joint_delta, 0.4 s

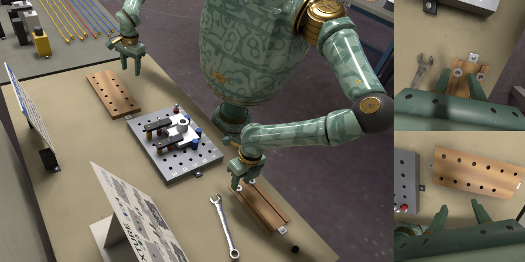R joints 17 67 -36 128 95 -109 -112, 304 -323 998, 1 0 -100, 26 -97 0, 56. L joints 76 58 -121 115 -139 65 -49, 311 292 899, 0 0 -100, -98 18 0, 41. Torso joints 472. Base. Camera 871 563 1681, -54 -47 -69, -72 68 10

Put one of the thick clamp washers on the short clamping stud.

L478482504466503479502500 B500500500
